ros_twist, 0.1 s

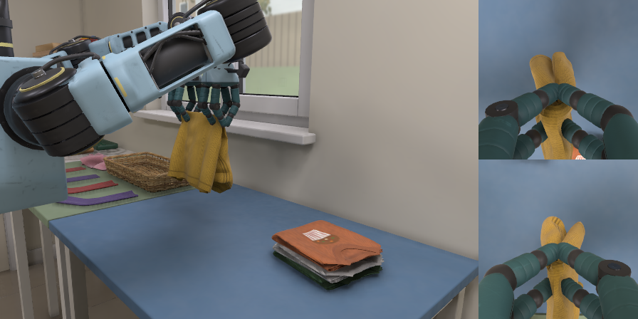R 486 -81 297, 0 0 -100, -100 3 0, 0, tips 18 -5 131, 19 5 132, -19 9 130, -19 -9 130. L 490 55 296, 0 0 -100, 100 -4 0, 0, tips 19 5 131, 19 -4 132, -19 -11 130, -19 8 130. Base. Camera -124 -758 392, 69 69 -21, 71 -71 1

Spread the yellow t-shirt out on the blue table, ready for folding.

right_twist: {linear: {x: 0.006, y: -0.006, z: -0.003}, angular: {x: 0.00, y: 0.00, z: 0.00}}
right_gripper: {position: 0.000}
right_thumb: {thumb_x: 0.000, thumb_y: 0.000, thumb_z: 0.000}
right_index: {index_x: 0.000, index_y: 0.000, index_z: 0.000}
right_middle: {middle_x: 0.000, middle_y: 0.000, middle_z: 0.000}
right_ring: {ring_x: 0.000, ring_y: 0.000, ring_z: 0.000}
left_twist: {linear: {x: 0.006, y: -0.006, z: -0.002}, angular: {x: 0.00, y: 0.00, z: 0.00}}
left_gripper: {position: 0.000}
left_thumb: {thumb_x: 0.000, thumb_y: 0.000, thumb_z: 0.000}
left_index: {index_x: 0.000, index_y: 0.000, index_z: 0.000}
left_middle: {middle_x: 0.000, middle_y: 0.000, middle_z: 0.000}
left_ring: {ring_x: 0.000, ring_y: 0.000, ring_z: 0.000}
cmd_vel: {linear: {x: 0.004, y: -0.001}, angular: {z: -0.01}}
